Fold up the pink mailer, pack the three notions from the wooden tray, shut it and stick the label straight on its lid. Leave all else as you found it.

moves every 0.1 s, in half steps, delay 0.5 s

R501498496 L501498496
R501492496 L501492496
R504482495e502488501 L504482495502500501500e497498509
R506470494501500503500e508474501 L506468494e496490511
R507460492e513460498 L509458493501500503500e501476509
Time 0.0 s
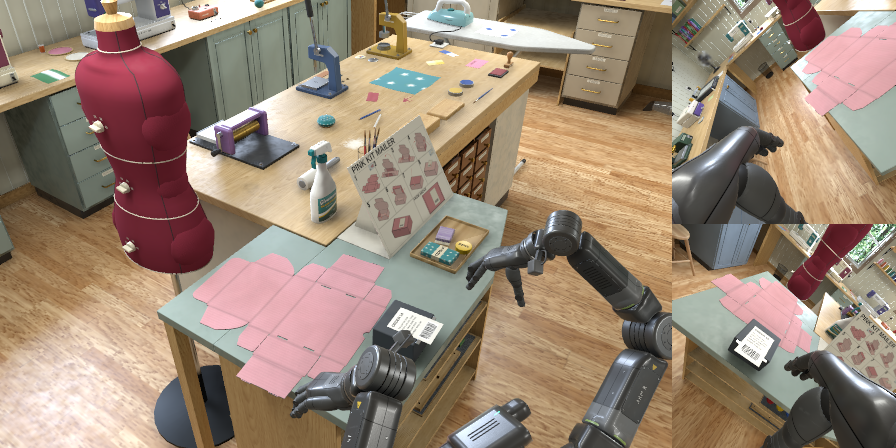C536 R586723489500600500415500553096t515488623i521606624m504606625r487607622l472604602e663726458 L497722408500600500585500447096t515512623i521394624m504394625r487393622l472396602e499713328

R506454494502500501500e511448498 L506454494e505470508
R503448497e508440495 L503450497e509466510
R501444498e507436492 L499446497e513464511
R499450497e508440495 L499452497500500500500e511464506
R499452497e511442493 L501454498e512462502
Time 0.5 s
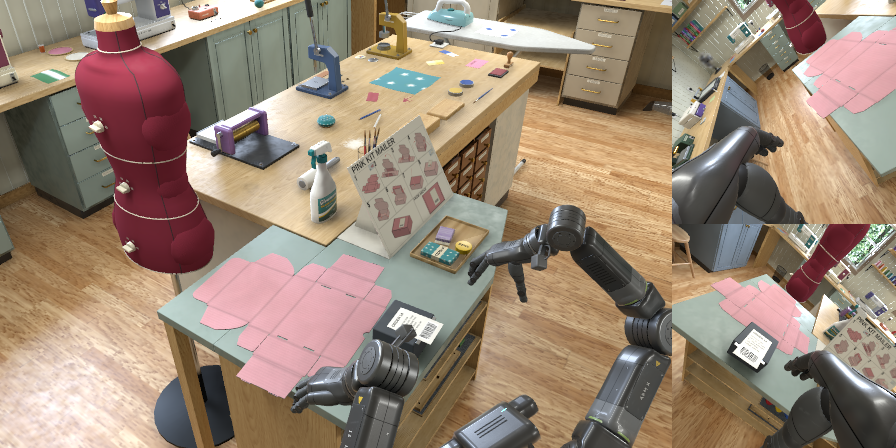C536 R587717489499600500415499553096t515488623i521606624m504606625r487607622l472604602e665720458 L498715407499600501585501447096t515512623i521394624m504394625r487393622l472396602e500710330

R501456496e511446493 L501456496e513462500
R501460496e510450495 L501460496e511464500
R499458497e510448495 L499460497e513464500
R499456497e508446495 L498458499e512462502
R499454497e508446495 L499456497e514462503
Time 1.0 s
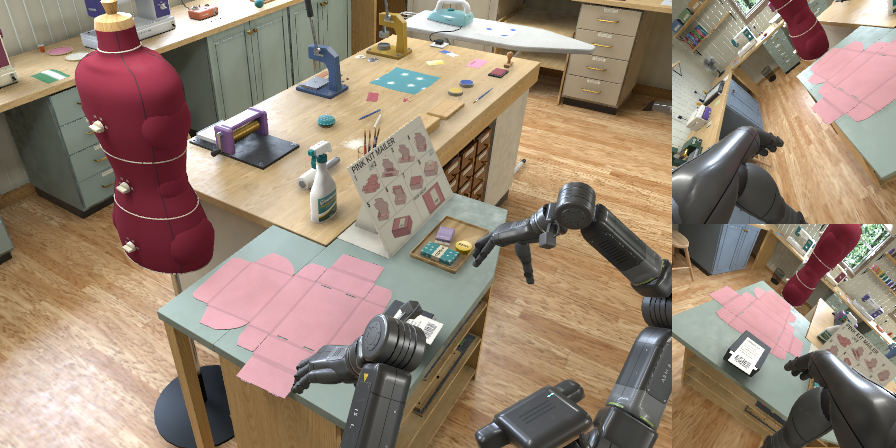C536 R588704488499600501415499553096t515488623i521606624m504606625r487607622l472604602e667703456 L499701407499600501585501447096t515512623i521394624m504394625r487393622l472396602e503699331

R499456497e506446494 L499456497e514462503
R499458497e506448494 L501460498e512464502
R499460497e506452496 L499462497e512466502
R498460499e506450496 L499460497e514466503
R498458499e504450495 L499460497e513466505
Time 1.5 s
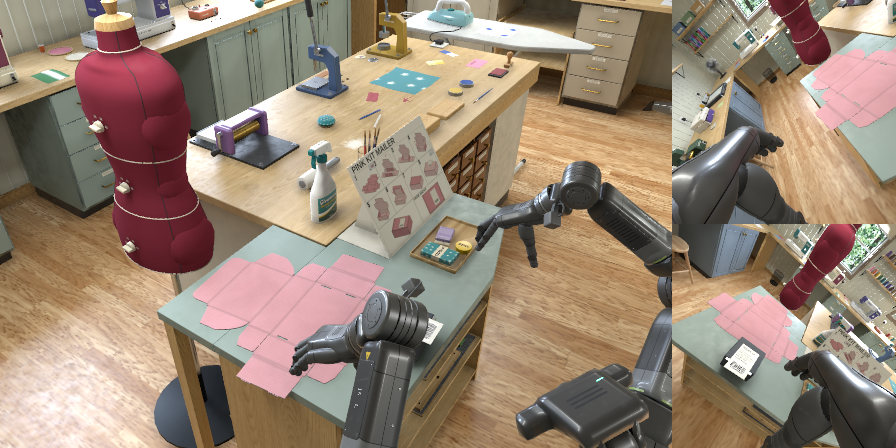C536 R588692488499600501415499553096t515488623i521606624m504606625r487607622l472604602e669688454 L498690407499600501585501447096t515512623i521394624m504394625r487393622l472396602e506689331

R501458498e504452495 L499460497e513466505
R499460497500500500500e503454497 L499462497e512468507
R499462497e501454498 L498462499500500500500e512468507
R499462497e503454499 L498464499e512470507
R498464499500500500500e503456499 L498466499501500498500e510472508
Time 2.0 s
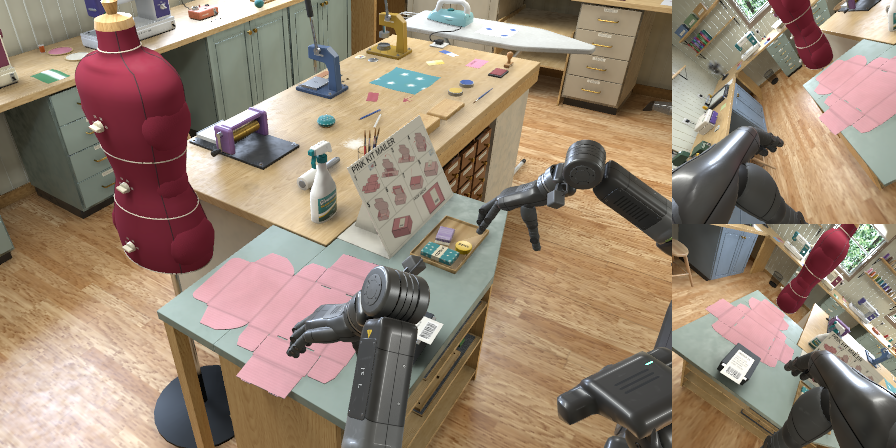C536 R587681489499600501415499553096t515488623i521606624m504606625r487607622l472604602e671674452 L498679407499600500585501447096t515512623i521394624m504394625r487393622l472396602e510679331

R498468499e502458501 L497470497e508476507
R497478497500500500500e503470503 L497482497e504486508
R497488497e501486504 L498490499500500500500e502498511
R498496499 L500498500e502504511
Le502504507
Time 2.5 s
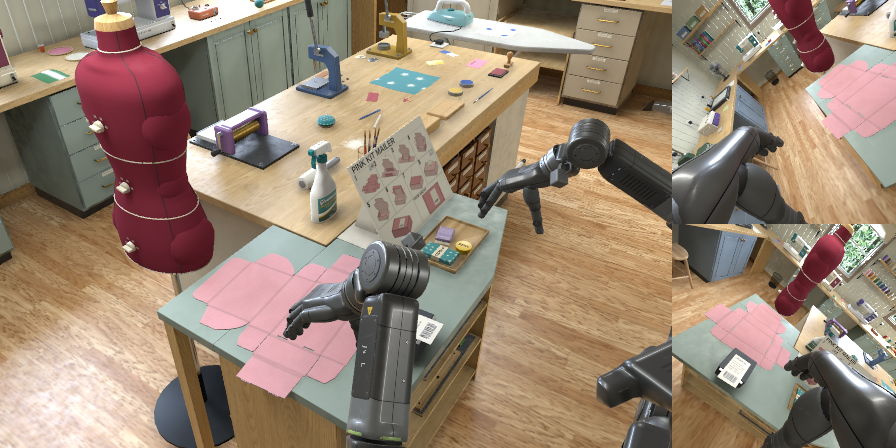C536 R587672489499600500415499553096t515488623i521606624m504606625r487607622l472604602e671661451 L497670407500600500585500447096t515512623i521394624m504394625r487393622l472396602e513671333

R501494496500500500500
R502494494
L500494494500500500500
B502498500
B509494498
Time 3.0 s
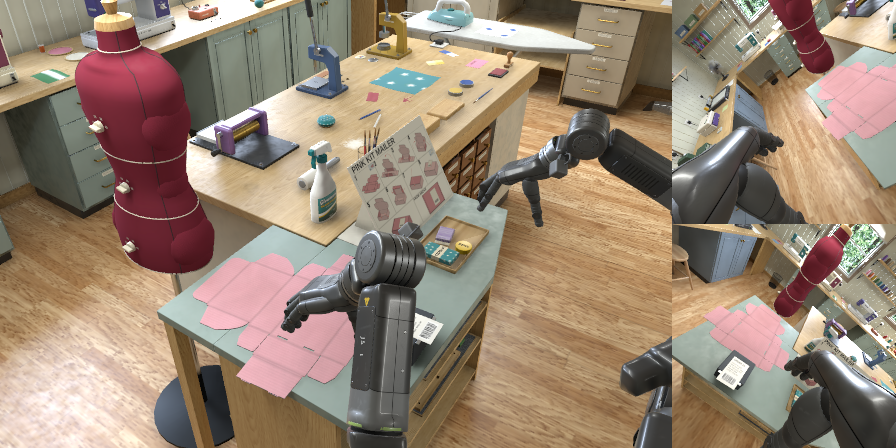C536 R586670490500600500415500553096t515488623i521606624m504606625r487607622l472604602e671657452 L497668408500600500585500447096t515512623i521394624m504394625r487393622l472396602e513670334

B519487497
B528480495
B536474494
B543469493
B548465492
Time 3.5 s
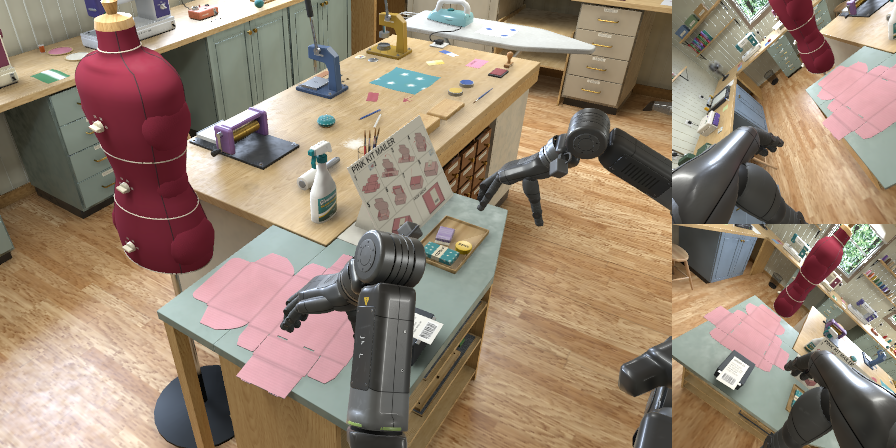C536 R587669490500600500415500553096t515488623i521606624m504606625r487607622l472604602e671657453 L497667409500600500584500446096t515512623i521394624m504394625r487393622l472396602e512670336

B551463491
B552462491
B551463491
B547466492
B542469493
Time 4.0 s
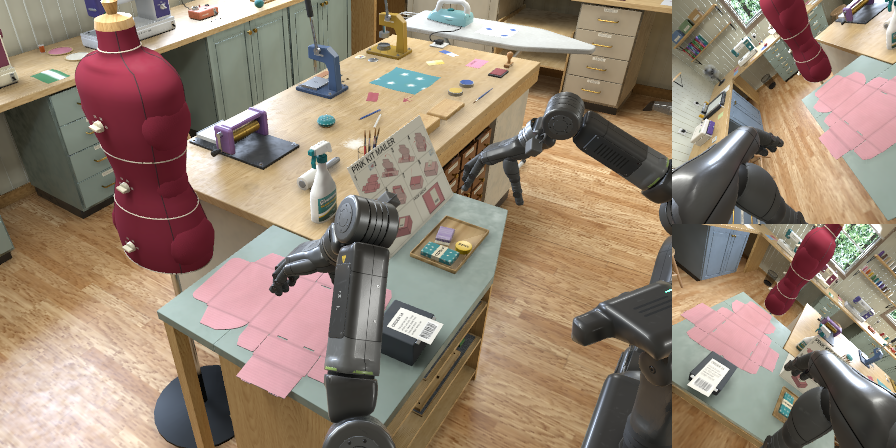C536 R580669515500600500417500555096t515488623i521606624m504606625r487607622l472604602e664657476 L489668436500600500583500444096t515512623i521394624m504394625r487393622l472396602e503670363

B536474494
B529479495
B520486496
B510493498
hold
